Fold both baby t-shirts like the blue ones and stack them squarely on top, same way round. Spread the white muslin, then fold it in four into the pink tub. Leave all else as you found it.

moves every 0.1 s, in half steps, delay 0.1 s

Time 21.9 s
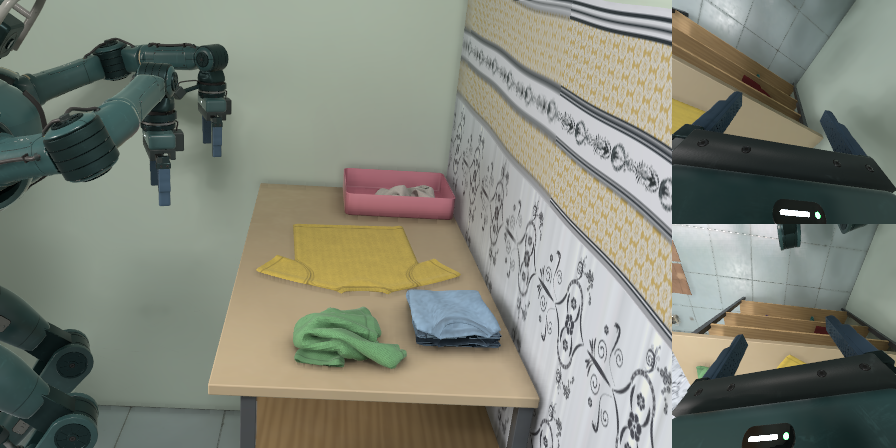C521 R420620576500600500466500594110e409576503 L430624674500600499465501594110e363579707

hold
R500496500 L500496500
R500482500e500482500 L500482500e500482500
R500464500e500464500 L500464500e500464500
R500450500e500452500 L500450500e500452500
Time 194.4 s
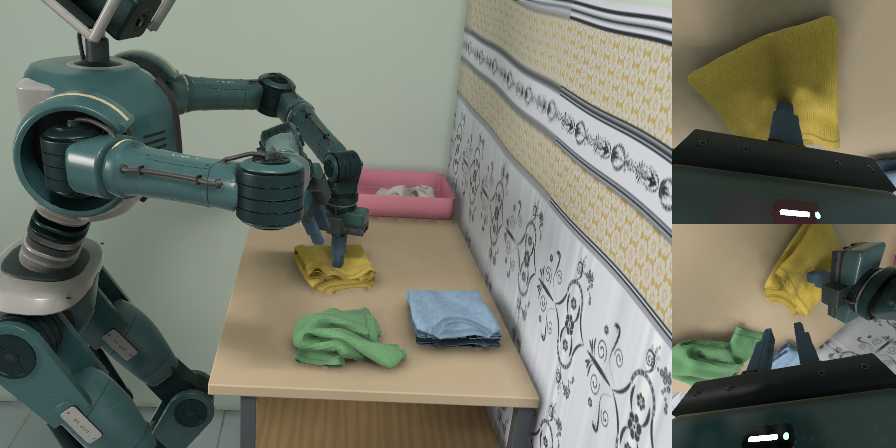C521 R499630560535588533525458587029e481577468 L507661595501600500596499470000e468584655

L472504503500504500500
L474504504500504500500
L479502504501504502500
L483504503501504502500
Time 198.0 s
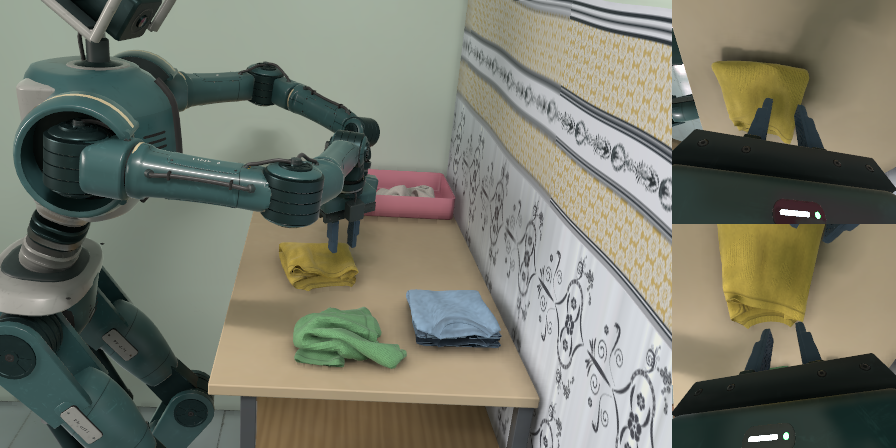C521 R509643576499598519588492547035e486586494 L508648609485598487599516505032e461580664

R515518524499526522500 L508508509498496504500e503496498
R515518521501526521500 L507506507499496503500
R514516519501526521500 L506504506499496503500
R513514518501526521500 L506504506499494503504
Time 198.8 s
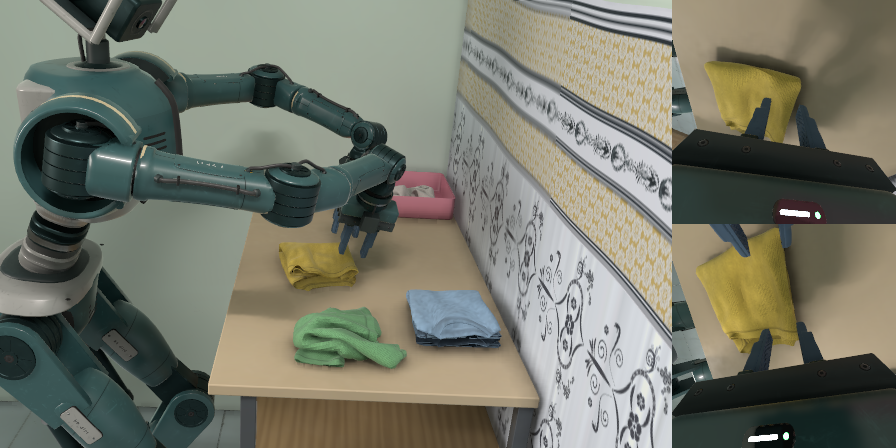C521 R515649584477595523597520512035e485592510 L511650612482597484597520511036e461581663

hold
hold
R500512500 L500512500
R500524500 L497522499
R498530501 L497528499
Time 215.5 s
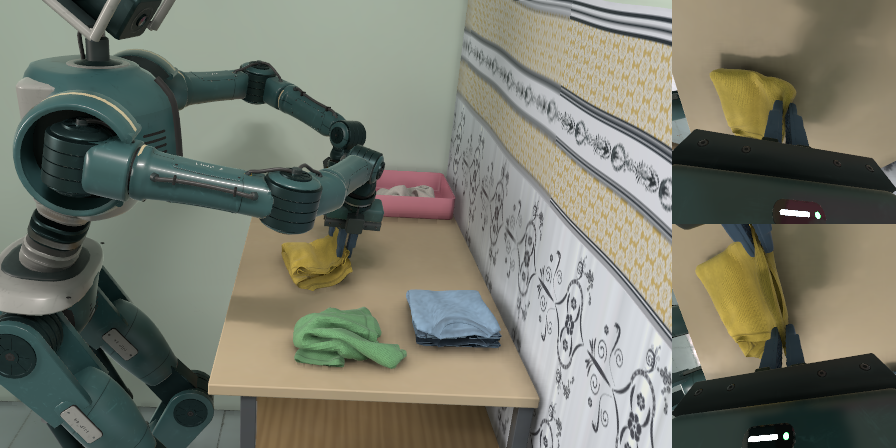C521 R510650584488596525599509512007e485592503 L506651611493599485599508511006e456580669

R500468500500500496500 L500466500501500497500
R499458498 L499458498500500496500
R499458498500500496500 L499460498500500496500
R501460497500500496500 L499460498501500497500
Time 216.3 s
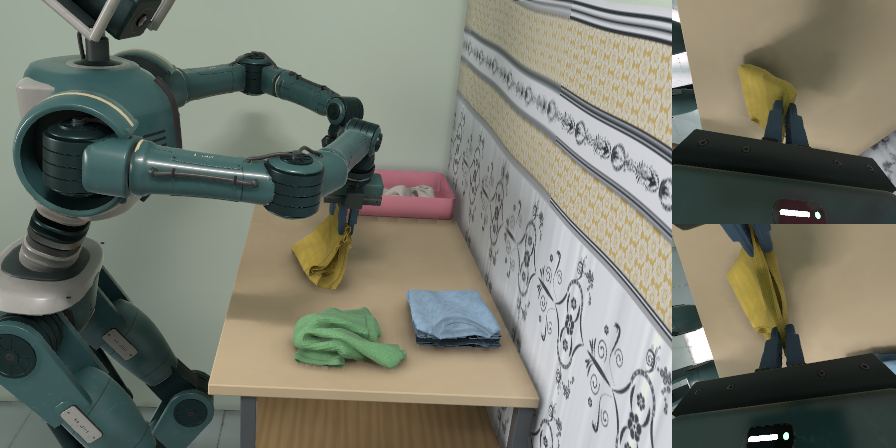C521 R510637583493597525599504512007e486585501 L506637610497599486599504511006e454575671

R500466496501500497500 L500466496
R499468494501500497500 L500470496501500497500
R500470493500500496500 L501470495500500496500
R505470490500500493500 L506470491500500493500
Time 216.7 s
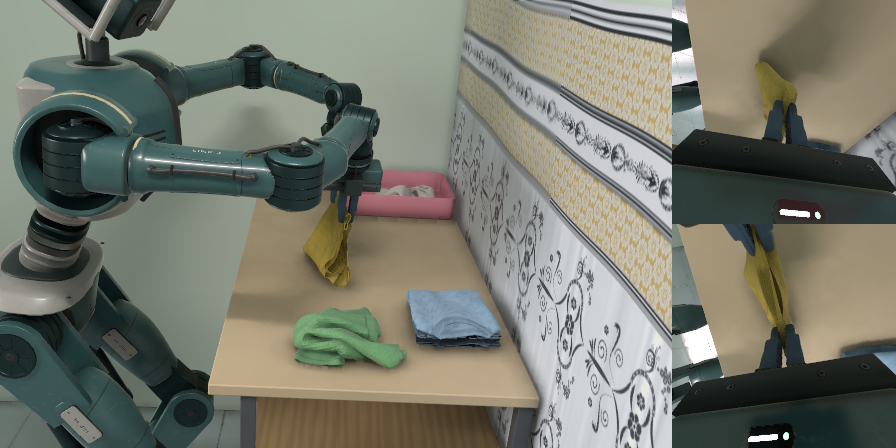C521 R510630582496597526599501512007e487581498 L506630609500599486599501511006e454572671

R509470485500500493500 L511470487502500492500
R520468479501500490500 L520468479502500492500
R527468472501500490500 L527468472501500490500
R536470466501500490500 L534470467501500490500
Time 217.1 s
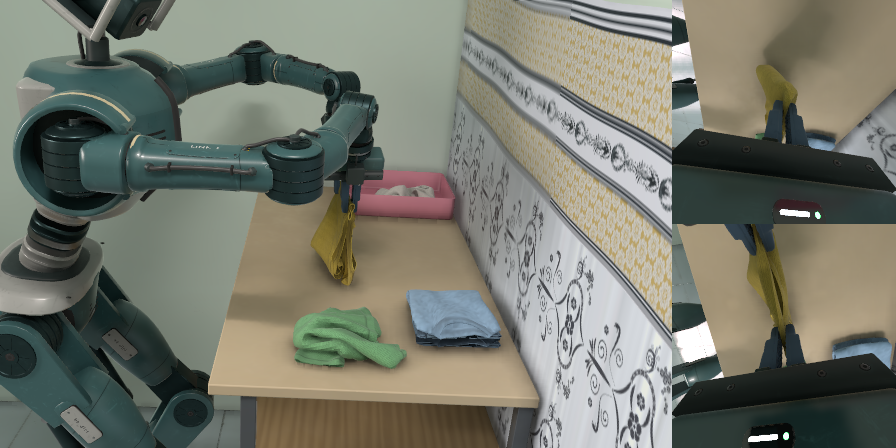C521 R512623579501597526599496512007e487578495 L509624607506599487599496511006e455569669

R540472462501500490500 L538472463501500490500
R543474459501500490500 L543474459501500490500
R545478458501500490500 L545478458501500490500
R543484459501500490500 L543484459501500490500e529482459
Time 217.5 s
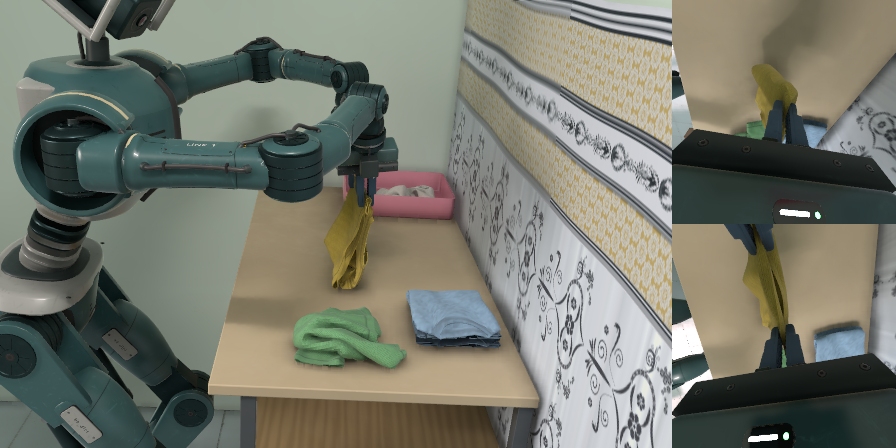C521 R520617572508596527599488511007e486575489 L516618599513598487599489511006e461567663

R542490461501500490500 L542490461501500490500
R540496462502500492500 L540494462501500490500
R538498463500500493500 L538498463501500490500
R538500463500502493500 L536500464501500490500
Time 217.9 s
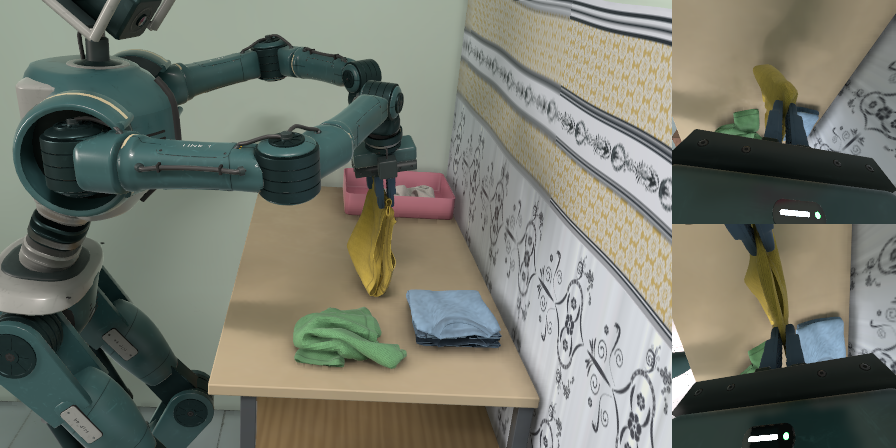C521 R529615564514595528598482511007e485574484 L525615591519597488598482511006e466564654

R538500463501502490500 L536500464499500491500
R540500462501502490500 L537500461500500493500
R538500463500500493500 L538500463502500492500
R538500463500500493500 L540500462501502490500
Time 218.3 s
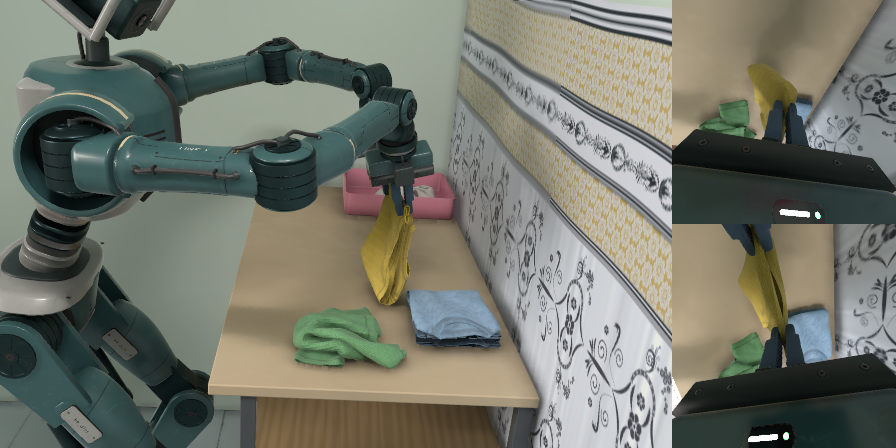C521 R537615556520594528597476510007e484575479 L533615583525596489597477511006e471564647

R538500463502500492500 L540500462499502491500
R540500462501500490500 L539500460500500493500
R540502459499502491500 L539500460502500492500
R540502459500502493500 L540500459501500490500
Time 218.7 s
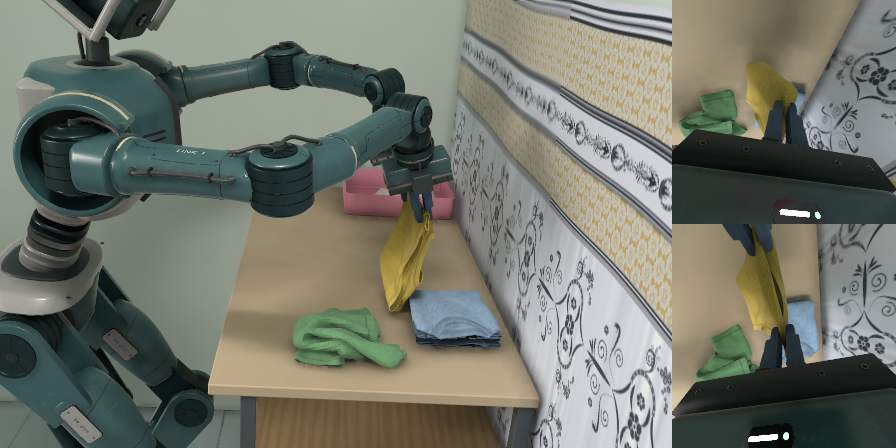C521 R545615548525592529595471510007e483575476 L541616575530595489595471510006e475565637

R540502459500500493500 L542500461501500490500
R540500459502500492500 L540500459499500491500e513500445
R542502458501500490500 L542502458499500491500e511500442
R542502458501502490500 L542502458501502490500
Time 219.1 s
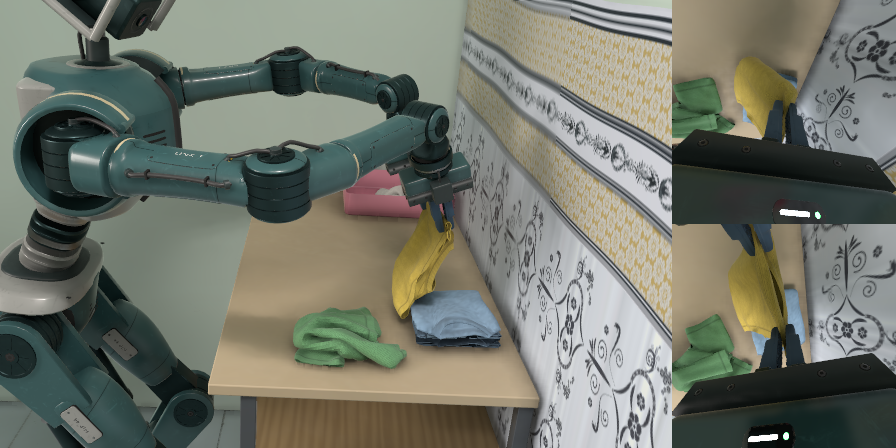C521 R554615538531590530593465510007e482577472 L551616565536593490593465510006e479566623

R542502458500502493500 L542502458502502492500
R544500457500500493500 L544502457502500492500
R542502461500500493500 L542502458499500491500
R527502474500500493500 L527502474
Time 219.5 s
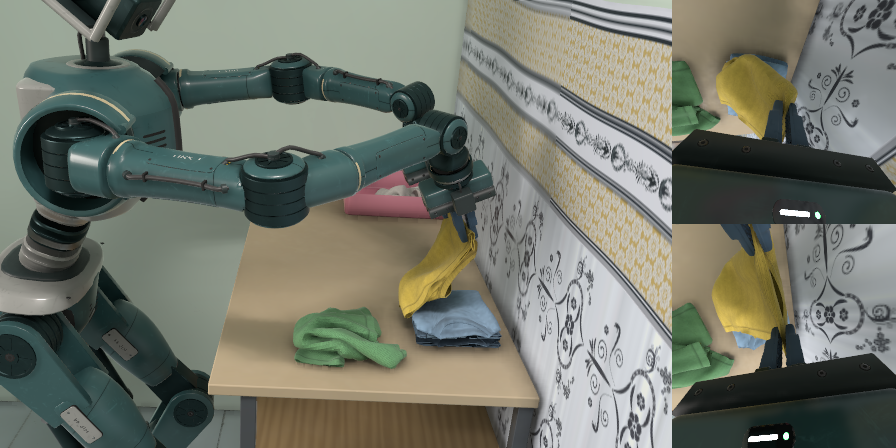C521 R563616529536588530591460509007e482578472 L560616557541591491591460509006e480569608

R509500492 L509500492
hold
hold
hold
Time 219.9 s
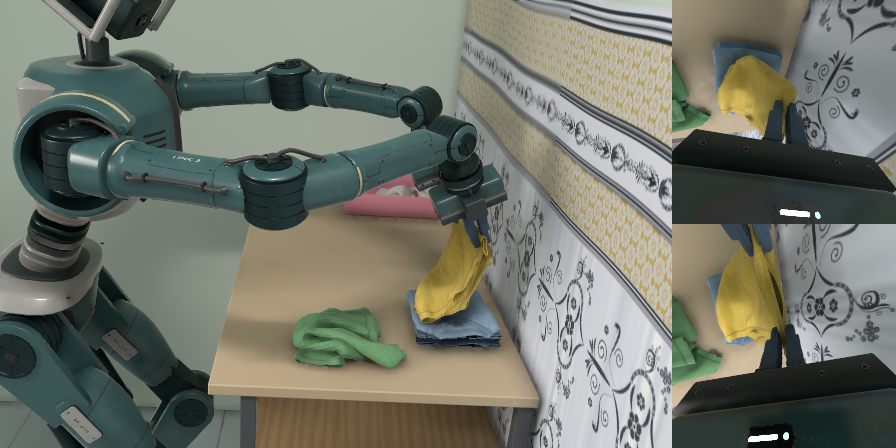C521 R565616527538588530590458509007e482578471 L562616554543590490590458509006e480569606

hold
R500500500
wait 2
R500494500501500497500 L500494500502500496500
R500488500501500495500 L500488500500500493500
R500482500502500492500 L500482500500500493500
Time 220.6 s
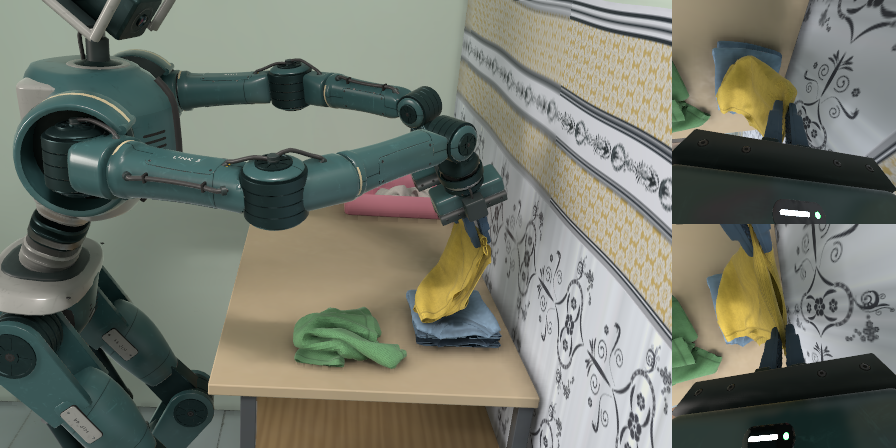C521 R565616527539587530590457509007e482578471 L562616554544589490590457509006e480569607

R500482500500502493500 L500480500500500493500
R500480500500502493500 L500478500502500492500
R500478500500500493500 L501478502502500492500
R500478500502500492500 L500480500500500493500
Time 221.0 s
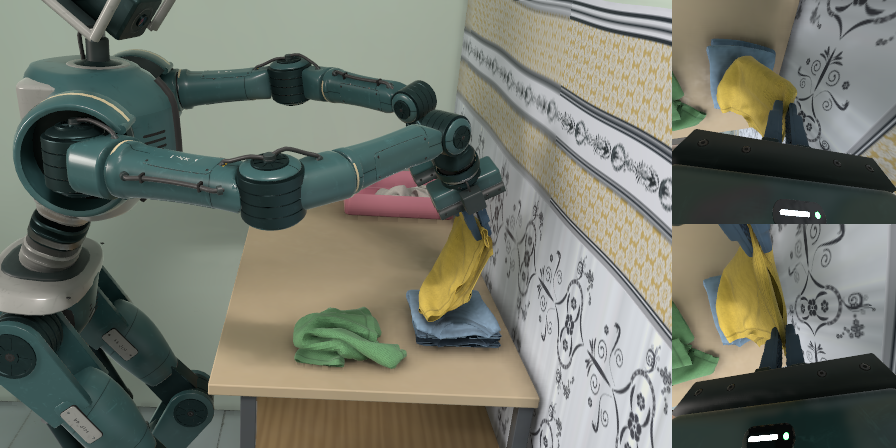C521 R565612527543585530588452508007e481577469 L562612554549587491587452509006e479567610

R500480500502500492500 L500480500500500493500
R500482500500500493500 L500482500500500493500
R500484500500500493500 L500486500500500493500
L500492500
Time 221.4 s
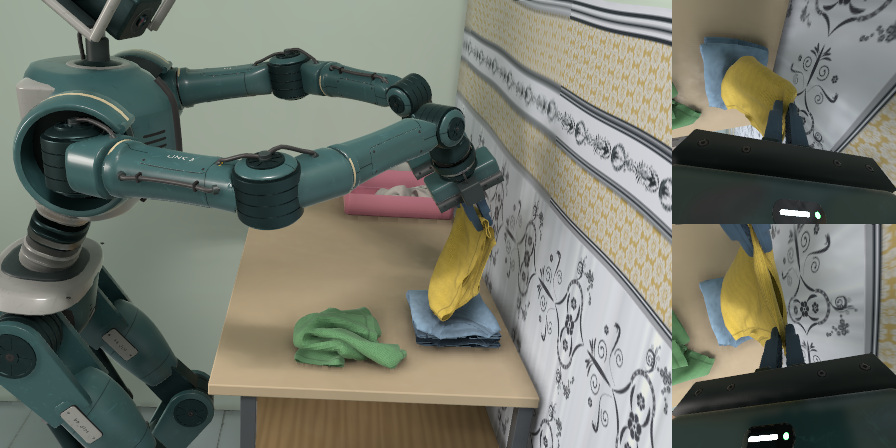C521 R565608527548582531585447508007e480576467 L562608554553584491585447508006e479564612

L500498500501500497500
hold
L500500500
hold
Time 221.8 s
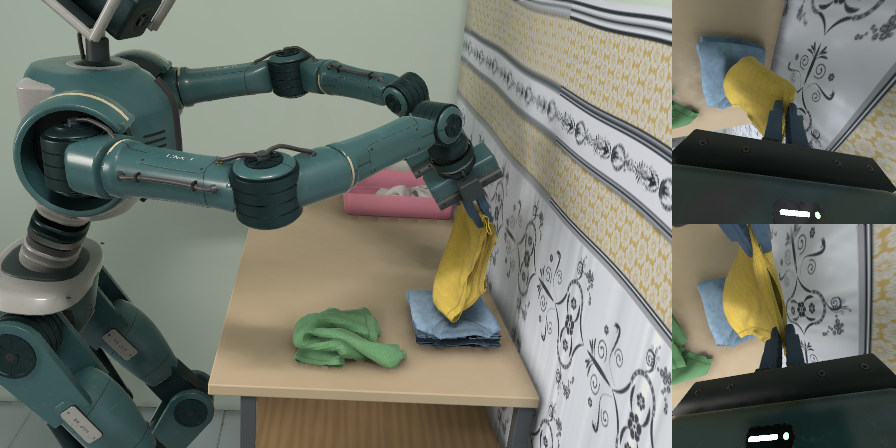C521 R565607527550581531584446508007e480576466 L562607554555583491583445508006e479564612

hold
hold
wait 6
R512500500499500498500 L512502500499500498500
R522502498500500496500 L522502501501500497500
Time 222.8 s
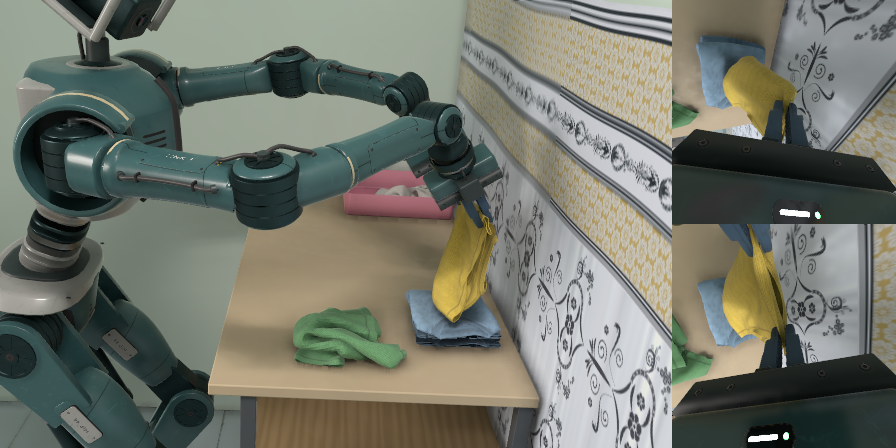C521 R565607527550581531584446508007e480576466 L562607554555583491583445508006e479564612

R526506500 L526506500501500497500
R523508500500500496500 L525506499500500496500
R522506501500500496500 L523508500500500496500
R521508499500500496500 L519508500501500495500
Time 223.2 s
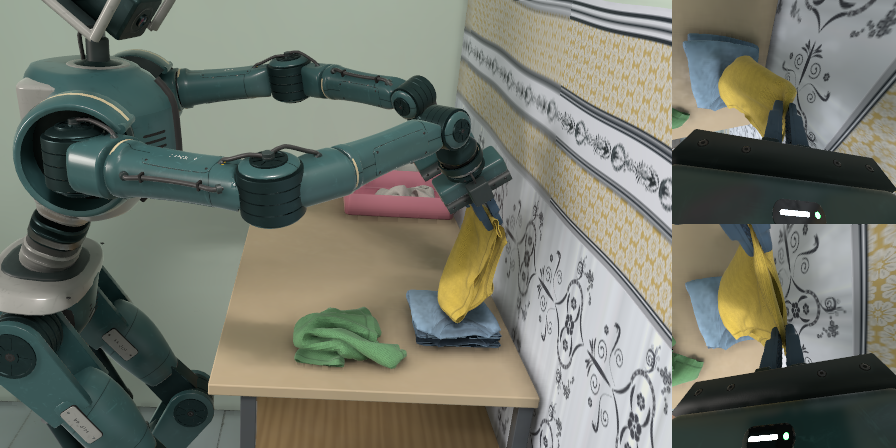C521 R570608527551580531582444508007e481576469 L567608554557582491582444508006e479566609

R517510501502500496500 L517510501
R514512501502500496500 L514510501500500496500
R512512500500500496500 L512512500500500496500
R509516499500500496500 L510516501
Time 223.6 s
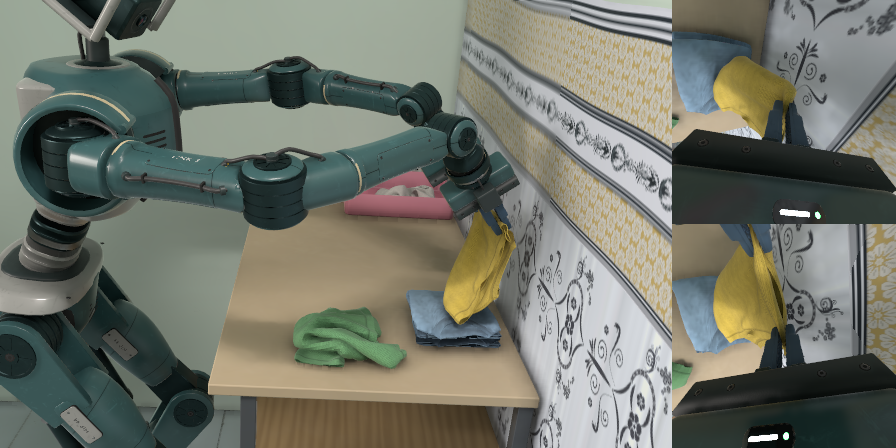C521 R574610527554578532581442508007e482578471 L571610554559580492581442508006e479568606

R507518500 L509518499501500497500e500506493
R506520499501500497500 L506520499500500496500e503504498
R507520500500500496500 L504522500500500496500
R505522501 L505522501501500497500
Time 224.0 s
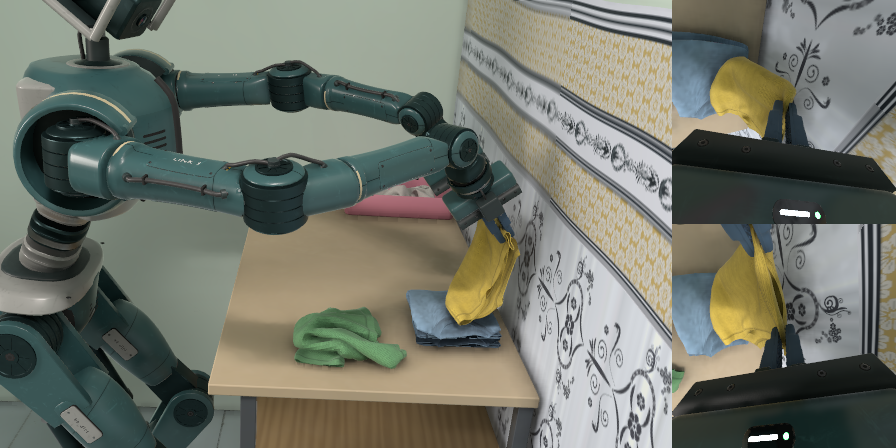C521 R575613527555577532579440508007e482580471 L572614554561579492579439508006e480569605

R503522501501500497500 L504520500501500497500
R503520501 L504520500
R503520498 L503520501501500497500
R504520500501500497500 L503520501
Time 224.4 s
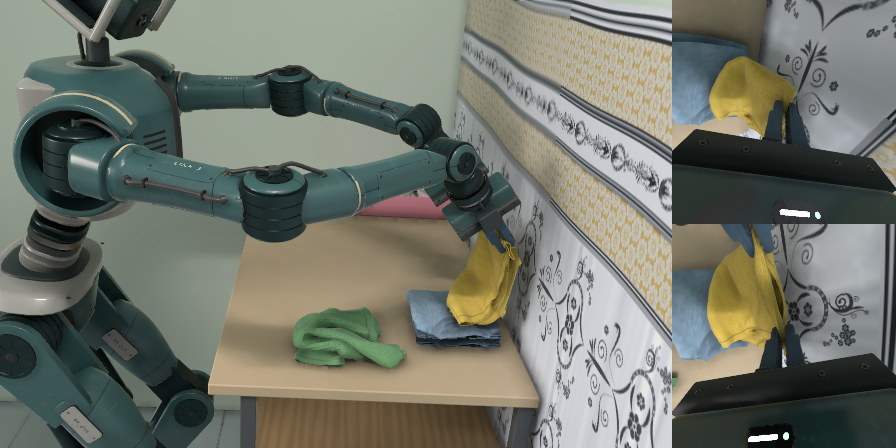C521 R576618527557576532578438508007e482582471 L573618554563578492578438508006e480572605

R503520501 L503520501
R500518500 L503518501
R500510500 L500512500
hold
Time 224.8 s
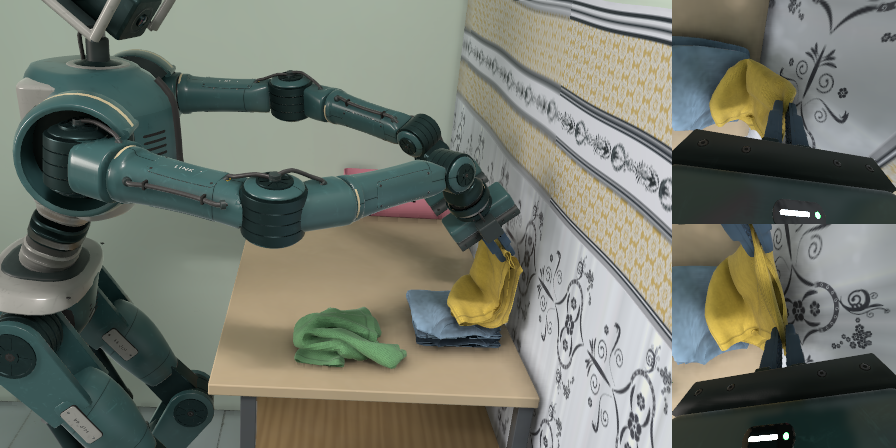C521 R577622527558575532577437508007e482584471 L574622555563577492578437508006e480574605

R500500500
hold
hold
hold
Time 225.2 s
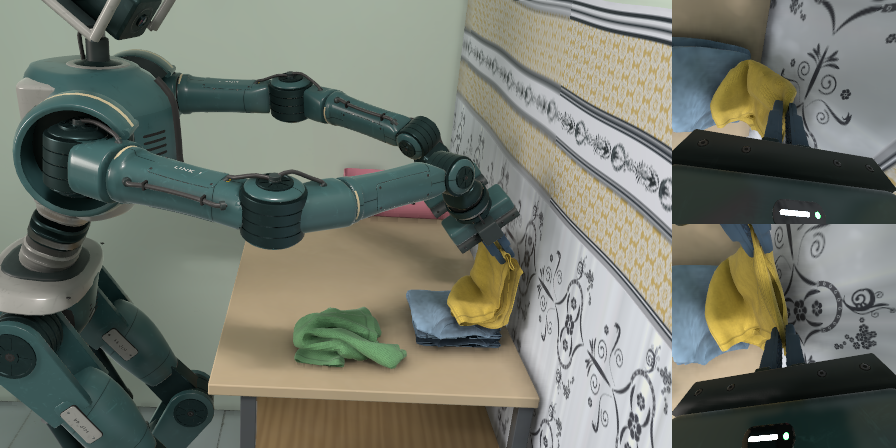C521 R577622527558575532577437508007e482584471 L574623555563577492578437508006e480574605

R500500500499508498500 L509498499500506496500
R500500500499514494500 L519498500500514493500
R500498500500518493500e498488492 L522498501500518493500
R499498498500518493500 L519498500500518493500
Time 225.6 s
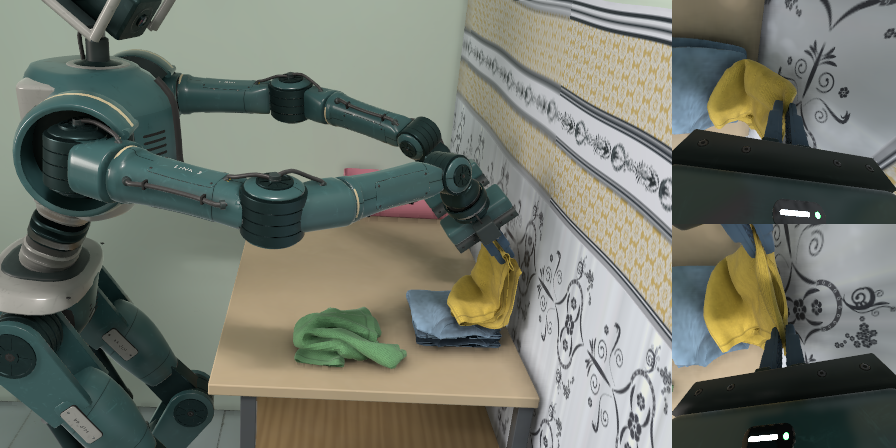C521 R577622527561574529577436504007e481584470 L575623555565576489576435504006e480575605

R499498498500518493500 L513498499500518493500
R498502501501516495500 L507500500499516494500
R498502501500510496500 L503502501500510496500
R498506501 L502506499
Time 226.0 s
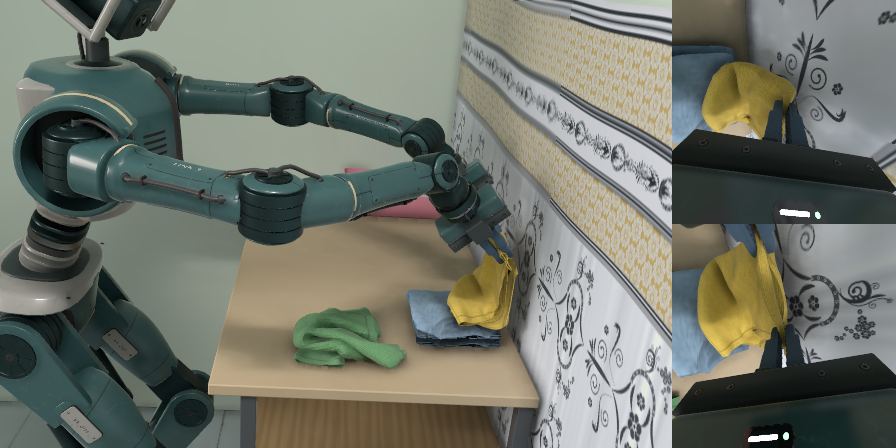C521 R577622527567571521573432494007e481583469 L578623555566573481573432495006e480577607

R497510499499500498500 L499510498499500498500
R499514498501498497500 L497514499499498498500
R498516501 L497516502
R498516501 L496516500
